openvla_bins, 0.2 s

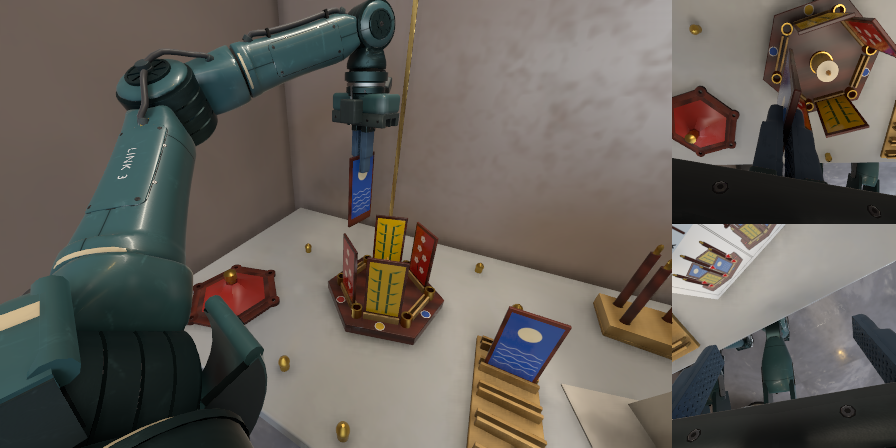R 383 237 95, 0 88 48, 71 34 -62, 110. L 48 -111 486, -1 88 48, 72 34 -61, 4. Base. Head 45 29. Camera 431, 0 -87 -49

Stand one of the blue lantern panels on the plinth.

128 128 128 128 128 128 255 126 156 148 128 127 128 1 128 128 128 128 128
